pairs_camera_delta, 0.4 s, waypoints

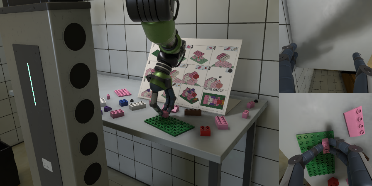R 89 66 955, 11 93 35, 79 -30 54, 9, tips 0 -12 144, 12 14 146, -12 14 146. L -355 -255 1478, 6 95 31, -62 27 -74, 126, tips 0 75 145, 12 -74 147, -12 -74 147. Base. Camera 1138, -6 -95 -31

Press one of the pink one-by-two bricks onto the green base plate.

R: position x=+1 y=+8 z=+2 rotation rx=+0.3 ry=-0.1 rz=+0.2 grip=-9 thumb thumb_x=+0 thumb_y=+21 thumb_z=-11 index index_x=+0 index_y=-20 index_z=-9 middle middle_x=+0 middle_y=-20 middle_z=-9 | L: position x=+0 y=+0 z=+0 rotation rx=+0.1 ry=+0.0 rz=+0.0 | base forward=+0 left=+0 turn_left=+0.0
